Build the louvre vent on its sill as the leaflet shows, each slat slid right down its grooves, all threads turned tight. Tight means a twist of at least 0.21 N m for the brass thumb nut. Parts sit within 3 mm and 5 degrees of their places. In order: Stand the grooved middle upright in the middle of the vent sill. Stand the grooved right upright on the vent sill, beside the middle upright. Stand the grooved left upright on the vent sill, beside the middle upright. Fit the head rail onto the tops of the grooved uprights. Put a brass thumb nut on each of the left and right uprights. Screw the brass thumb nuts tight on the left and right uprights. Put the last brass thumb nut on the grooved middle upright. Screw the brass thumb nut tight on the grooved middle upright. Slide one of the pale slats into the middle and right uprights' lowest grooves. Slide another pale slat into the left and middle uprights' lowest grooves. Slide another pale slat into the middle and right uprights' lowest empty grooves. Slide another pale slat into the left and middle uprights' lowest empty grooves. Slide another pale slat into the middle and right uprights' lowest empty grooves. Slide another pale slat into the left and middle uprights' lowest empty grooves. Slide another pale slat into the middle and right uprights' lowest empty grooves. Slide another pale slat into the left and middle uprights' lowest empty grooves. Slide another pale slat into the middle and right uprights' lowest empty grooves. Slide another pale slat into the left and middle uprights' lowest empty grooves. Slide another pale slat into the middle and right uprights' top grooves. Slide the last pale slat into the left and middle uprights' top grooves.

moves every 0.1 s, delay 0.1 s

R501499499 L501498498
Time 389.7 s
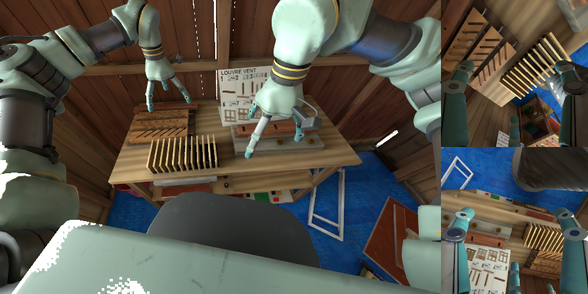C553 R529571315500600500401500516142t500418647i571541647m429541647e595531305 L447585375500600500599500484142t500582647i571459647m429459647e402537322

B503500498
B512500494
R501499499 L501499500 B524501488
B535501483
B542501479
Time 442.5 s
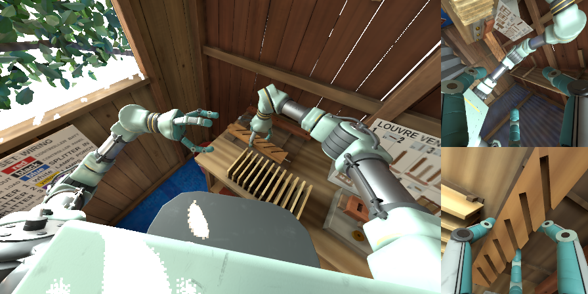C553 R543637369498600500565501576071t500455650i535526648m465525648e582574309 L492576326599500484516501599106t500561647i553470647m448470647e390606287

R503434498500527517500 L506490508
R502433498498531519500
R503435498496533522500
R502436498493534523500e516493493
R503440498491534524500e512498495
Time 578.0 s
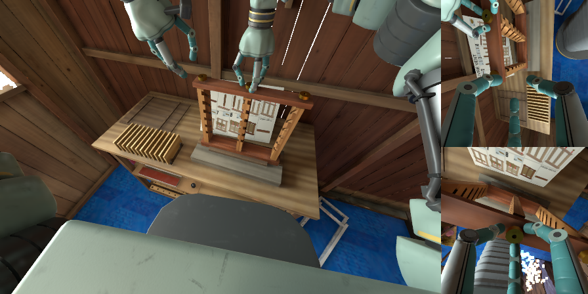C553 R523564363501600499593498463038t500473647i524513646m477513647e565509307 L473543352532591527513524404048t500532647i528484647m472484647e394508305

R501499498500434501500
R501499498500434501500
R501499498500433501500
R501498498500433501500
R501499498500434500500
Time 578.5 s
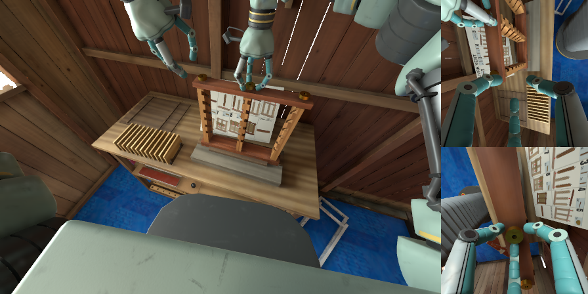C553 R523564363501600499580500560038t500473647i524513646m477513647e565509307 L473543352532591527513524404048t500532647i528484647m472484647e394508305

R501499498500438500500
R501499498500456500500
hold
hold
hold
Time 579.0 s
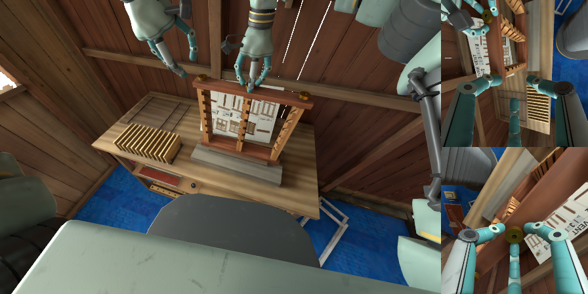C553 R523564363501600500514500599038t500473647i524513646m477513647e565508306 L473543352532591527513524404048t500532647i528484647m472484647e394508305

hold
R501499498500503500500t500506500i496498500m504498500
R501499498500507500500
R501499498500517500500t500506500i496498500m504497500
R501499498500527500500t500506500i496498500m504497500
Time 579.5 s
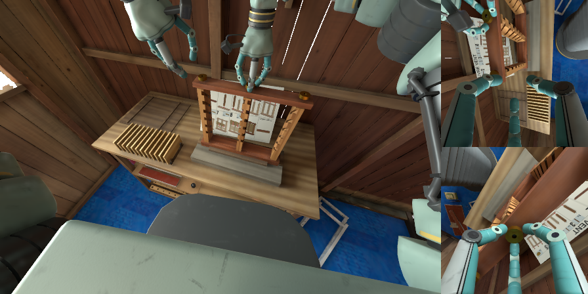C553 R523564363501600499516500599031t500477647i521512647m479512647e565508306 L473543352532591527513524404048t500532647i528484647m472484647e394508305

R501499498500542500500t500501500i496498500m504497500
R501500498501554500500t500505497i494497497m506496497
R501500498501562500500t500514493i484491491m516490491
R501500498501564500500t500523488i475486484m525484483
R501499498501564500500t500524487i473485482m527483481
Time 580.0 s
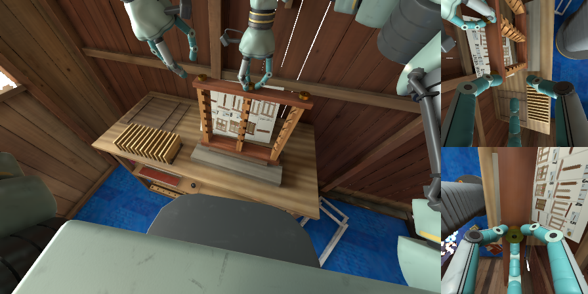C553 R523564363501600499573500569025t500479647i518510646m483511646e565509307 L473543352532591527513524404048t500532647i528484647m472484647e394508305

R501498498501564500500
R501498498501565500500e498506504
R502498498500565500500m525482482
R502498498500565500500
R502498498500564500500
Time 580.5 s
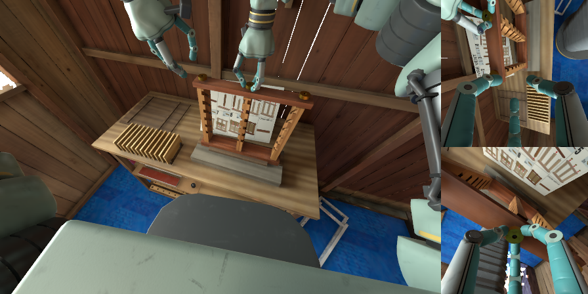C553 R523564363500600499594499467024t500480646i518510646m484511646e566510307 L473543352532591527513524404048t500532647i528484647m472484647e394508305

R501498498501564499500
R502498498501564499500
R502498498501565499500
R502498498501565500500
R502498498501565500500i474484483m525481482
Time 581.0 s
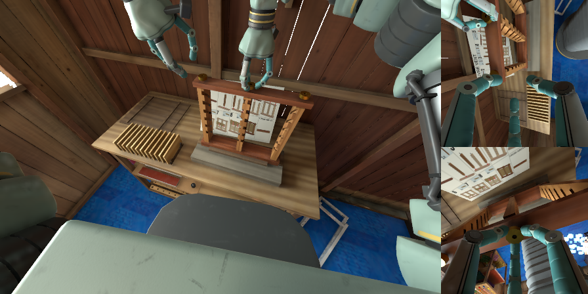C553 R523564363501600500525499403024t500481646i517510646m484511646e566510307 L473543352532591527513524404048t500532647i528484647m472484647e395508305

R501498497500565500500
R501498497500565500500
R501498498500565500500
R501498498501564500500
R501498498501564499500
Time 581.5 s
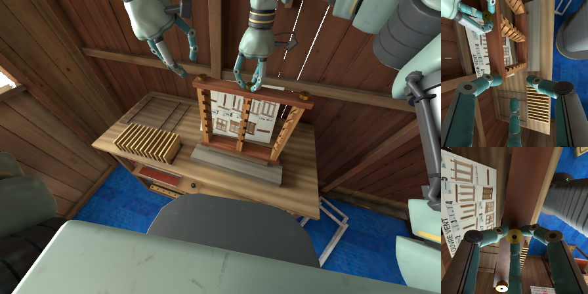C553 R523564363500600499432500427023t500480646i517510646m483511646e566511307 L473543352532591527513524404048t500532647i528484647m472484647e395508305

R501498497500564499500
R501498498500565500500
R501498498500565500500e497508504
R501498498501565500500t500523488i475483483m524480482
R501498498500564500500
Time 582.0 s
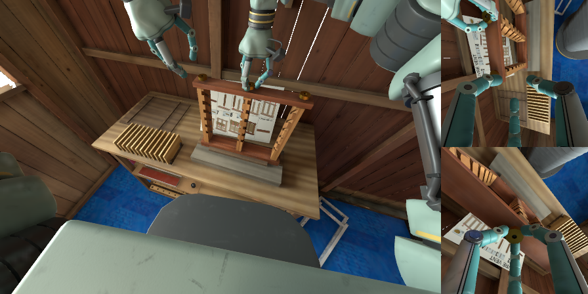C553 R523564363501600499400501507023t500480646i517510646m483511646e567512308 L473543352532591527513524404048t500532647i528484647m472484647e394508305

R501498498500564500500
R501498498500564500500
R501498497501561500500
R501498497501543500500i472488483m521478483
R501498497500522500500i470490482m518476483
